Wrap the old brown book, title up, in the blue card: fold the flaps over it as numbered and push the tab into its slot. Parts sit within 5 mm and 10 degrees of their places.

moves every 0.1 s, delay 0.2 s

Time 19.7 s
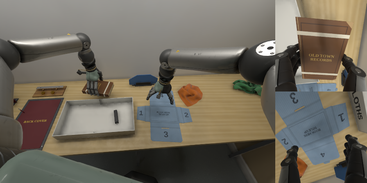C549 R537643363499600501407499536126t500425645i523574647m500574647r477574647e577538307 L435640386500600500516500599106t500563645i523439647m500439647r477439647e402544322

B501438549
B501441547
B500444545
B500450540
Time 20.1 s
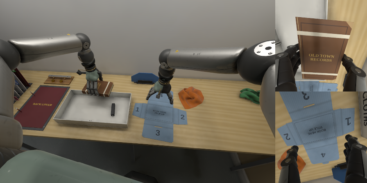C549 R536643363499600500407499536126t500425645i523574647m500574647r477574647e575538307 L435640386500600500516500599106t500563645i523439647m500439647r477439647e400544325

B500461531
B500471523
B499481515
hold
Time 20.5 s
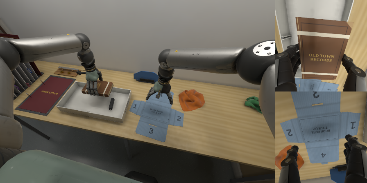C549 R536643363499600500407499536126t500425645i523574647m500574647r477574647e574538307 L434640386500600500516500599106t500563645i523439647m500439647r477439647e400544324

hold
hold
hold
hold
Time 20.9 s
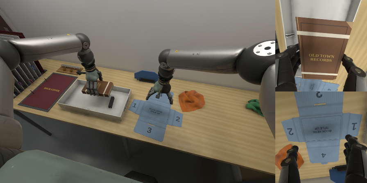C549 R536643363499600500407499536126t500425645i523574647m500574647r477574647e575538306 L435640386500600500516500599106t500563645i523439647m500439647r477439647e400544324

hold
hold
hold
hold
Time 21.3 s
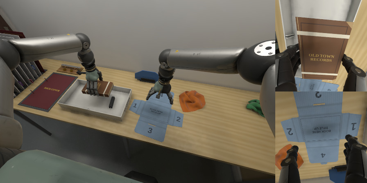C549 R536643363499600500407499536126t500425645i523574647m500574647r477574647e575538306 L435640385500600500516500599106t500563645i523439647m500439647r477439647e401544324

R500514499
R500529499
R500535499
R500534499
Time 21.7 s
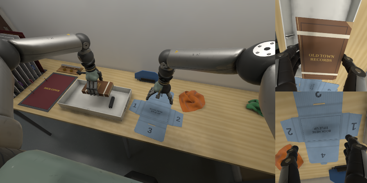C549 R536645363499600500407499536126t500425645i523574647m500574647r477574647e575540306 L435640386500600500516500599106t500563645i523439647m500439647r477439647e401544324

R499534499
R499532499 L501497498
R499524498e491525500
R500514497
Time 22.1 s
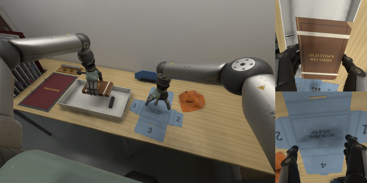C549 R536661364499600500407499536126t500425645i523574647m500574647r477574647e571551307 L435640385500600500516500599106t500563645i523439647m500439647r477439647e401544324

R500505492501499500500
R498501486
R496501479500498500500
R495500475
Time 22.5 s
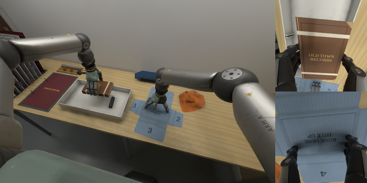C549 R535668363499600501407499536126t500424645i523574647m500574647r477574647e570557307 L435641385500600500516500599106t500563645i523439647m500439647r477439647e401544324

R494501472499498500500
R493501470499498500500
R492500468500497500500
R493500466500497500500
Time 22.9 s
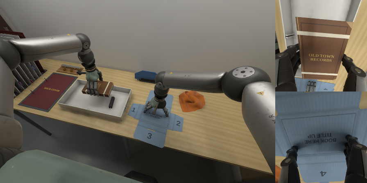C549 R533668354499600501406499533126t500424645i523574647m500574647r477574647e576556307 L435641386500600500516500599106t500563645i523439647m500439647r477439647e401544325

R492500466499497500500e506499499
R492500467e503497499 L503497496
R492500467500498500500 L517497485
R493501468500497500500 L532497474e502495501
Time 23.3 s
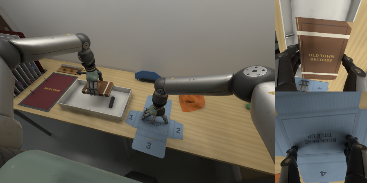C549 R528667339499600501404499529126t500424645i523574646m500574646r477574647e581553306 L435640385500600500516500599106t500563645i523439647m500439647r477439647e400544324

R494500471 L538499468e504494502
R495500474499498501500 L539498468e508494504
R496500478 L539498467500501500500
R497499483500499500500 L538499468
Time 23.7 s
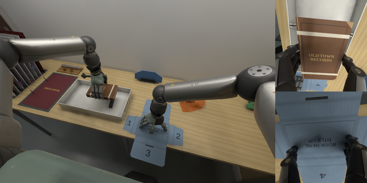C549 R525668327499600501403499526126t500424645i523574646m500574646r477574646e583554305 L448641375500600500516500599106t500563645i523439647m500439647r477439647e402542325

R498496489 L538500467499501500500
R500490495500500501500t500501501 L538500468
R508474496501500507500 L538499468500502500500e520501510
R516460493503500515500 L538500468e527492511
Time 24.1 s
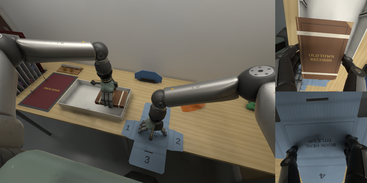C549 R524667321499600501403499525126t500424645i523574646m500574646r477574647e584553305 L465641361500600500517500599106t500563645i523439647m500439647r477439647e407543328

R522459490506501521500 L537501469e529492511
R524465488508503524500 L536500470500501500500e527498510
R524470488508504525500t500500499 L532501473e525504509
R524473487508504526500 L529502475499501499500e524505508
